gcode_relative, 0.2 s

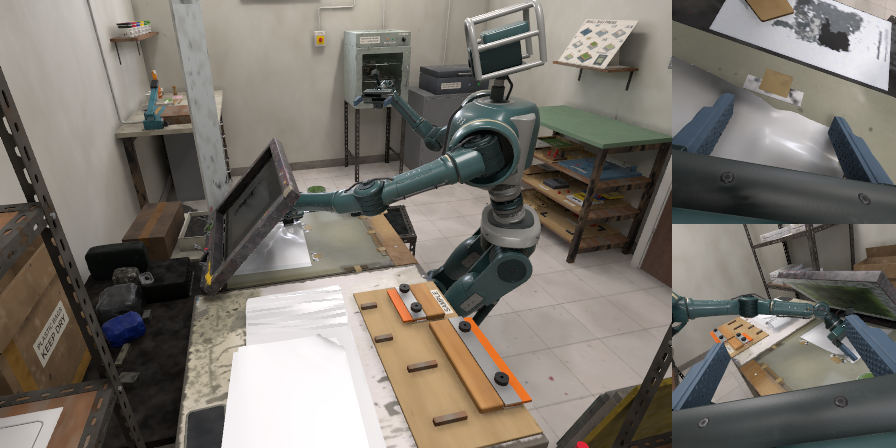R 465 -229 376, 7 100 -7, 100 -7 -5, 110. L 696 133 16, 45 -58 -68, -79 -61 0, 90. Base. Camera 88 1324 701, 28 -84 -47, -95 -31 -2

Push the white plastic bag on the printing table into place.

T2 G91 G1 X1.1 Y-2.0 Z0.9 A-0.2 B-0.1 C3.7 S90.9
